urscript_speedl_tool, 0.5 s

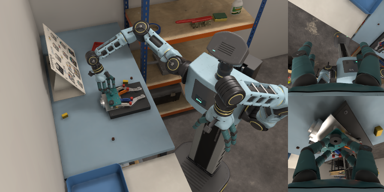R -172 1276 1139, 38 91 -18, 42 1 91, 28, tips 18 -22 131, 19 22 131, -19 21 131, -19 -21 131. L 258 843 555, 0 100 0, -74 0 67, 112, tips 19 66 131, 19 -66 131, -19 -66 131, -19 66 131. Base. Camera 1375, 2 76 65, 100 -2 0

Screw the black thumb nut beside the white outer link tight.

speedl(in_tool([0.001, 0.006, 0.001, -0.20, -0.01, -0.40]), a=5) # right
rq_move(239) # right
set_thumb([0.000, 0.041, -0.018]) # right
set_index([0.000, -0.062, -0.030]) # right
set_middle([0.000, -0.061, -0.032]) # right
set_ring([0.000, 0.061, -0.032]) # right
speedl(in_tool([0.000, 0.000, 0.000, 0.00, 0.00, 0.00]), a=5) # left
rq_move(0) # left
set_thumb([0.000, 0.000, 0.000]) # left
set_index([0.000, 0.000, 0.000]) # left
set_middle([0.000, 0.000, 0.000]) # left
set_ring([0.000, 0.000, 0.000]) # left
set_base([0.000, 0.000, 0.000])
